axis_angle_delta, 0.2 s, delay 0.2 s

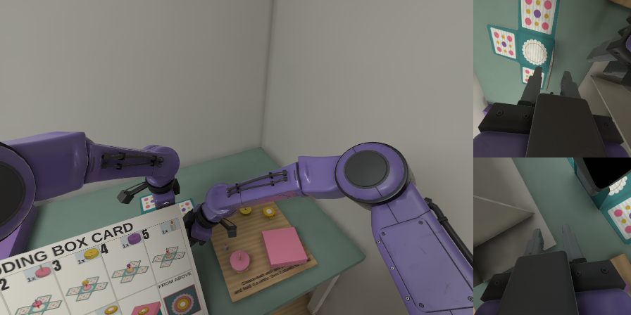R 514 93 57, 3 61 -79, 100 -5 0, 34. L 585 142 126, 17 16 -97, -93 -31 -21, 34. Base. Camera 135 -13 640, 79 -12 -60, -15 -99 0

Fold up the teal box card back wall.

right position: 0.1 0.0 0.0
left position: 0.0 -0.1 0.4; rotation: 0.01 0.94 -0.35 0.2
base: 0.0 0.0 0.0
